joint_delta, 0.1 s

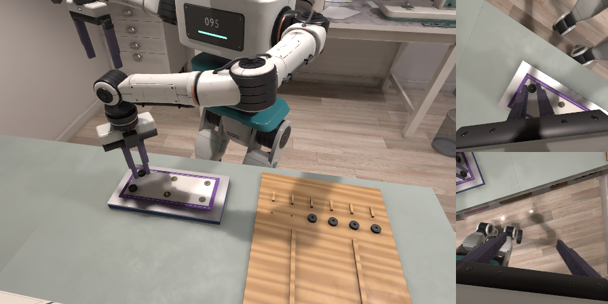R joints 118 79 -88 128 -66 110 -127, 299 -329 230, 0 0 -100, 0 -100 0, 128. L joints 90 7 -97 77 -88 83 -46, 478 -15 46, -1 0 -100, -90 44 1, 21. Torso joints 318. Base. Camera 766 479 587, -61 -42 -67, -57 82 0

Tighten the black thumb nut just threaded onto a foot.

R500500500500500500499500 L499497501498499501450479 B500500500
